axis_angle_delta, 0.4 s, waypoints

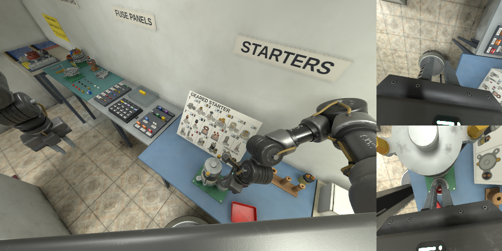R 319 -182 132, 19 23 -95, 82 -57 2, 13. L 424 441 301, 0 0 -100, 72 -69 0, 26. Base. Camera 126 -4 775, 62 -4 -78, -6 -100 0

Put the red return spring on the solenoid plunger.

right position: -0.2 0.0 -1.0; rotation: 1.00 -0.09 -0.04 0.5; gripper: 1.0
left position: 0.0 0.0 0.0
base: 0.0 0.0 0.0
